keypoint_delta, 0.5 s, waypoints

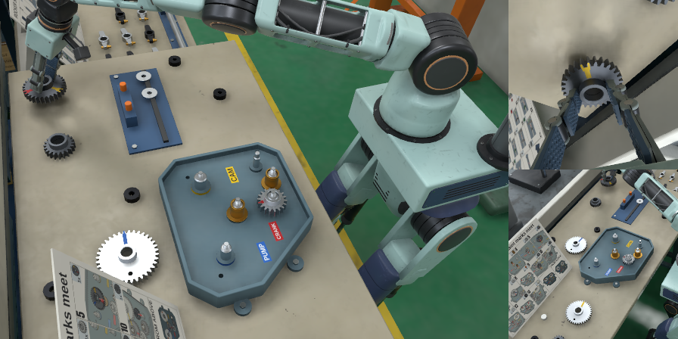R -427 751 899, -37 92 13, -32 0 -95, 41. Base. Camera 828, 5 75 65, 100 -7 0

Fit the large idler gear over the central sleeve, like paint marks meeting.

R501466500494500488502500512 B500500500
